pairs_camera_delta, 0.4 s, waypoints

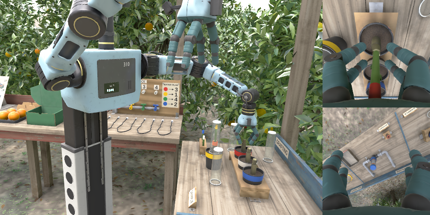R 74 -106 558, -3 97 26, 62 -18 77, 112, tips 19 -66 131, 19 66 131, -19 66 131, -19 -66 131. L 408 160 1221, -2 97 26, 99 6 -12, 34, tips 18 25 131, 19 -25 131, -19 -25 131, -19 25 131. Base. Camera 592, 3 -97 -25

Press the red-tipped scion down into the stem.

R: position x=+5 y=+1 z=+1 rotation rx=+0.0 ry=-0.1 rz=+0.2 | L: position x=+3 y=-38 z=-9 rotation rx=+0.0 ry=-0.1 rz=+0.4 grip=-8 thumb thumb_x=+0 thumb_y=-3 thumb_z=-1 index index_x=+0 index_y=+5 index_z=+0 middle middle_x=+0 middle_y=+4 middle_z=-1 ring ring_x=+0 ring_y=-4 ring_z=-1 | base forward=+0 left=+0 turn_left=+0.0
